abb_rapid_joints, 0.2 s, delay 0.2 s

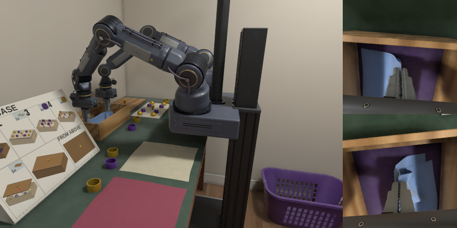R joints -5 68 9 67 -36 54 -57, 589 -80 75, 0 0 -100, -100 0 0, 2. L joints -3 66 6 69 -34 52 -62, 588 124 74, 0 1 -100, 100 -1 0, 2. Torso joints 584. Base. Camera -65 1034 464, 22 -92 -32, -97 -24 2
T_ROB_R: MoveAbsJ [-5.3,68.4,9.2,66.8,-35.8,54.4,-57.2], vmax, fine, tool0;
T_ROB_R: g_MoveTo 1.8;
T_ROB_L: MoveAbsJ [-2.6,65.6,6.3,69.4,-34.0,52.3,-62.2], vmax, fine, tool0;
T_ROB_L: g_MoveTo 1.9;
Set_torso [583.8];
Set_base [0.0,0.0,0.0];

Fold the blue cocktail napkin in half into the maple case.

T_ROB_R: MoveAbsJ [-4.6,74.4,9.3,58.5,-35.8,55.7,-59.9], vmax, fine, tool0;
T_ROB_R: g_MoveTo 0.0;
T_ROB_L: MoveAbsJ [-1.6,71.7,6.5,61.1,-33.9,53.7,-64.6], vmax, fine, tool0;
T_ROB_L: g_MoveTo 0.0;
Set_base [-0.2,-0.1,0.0];
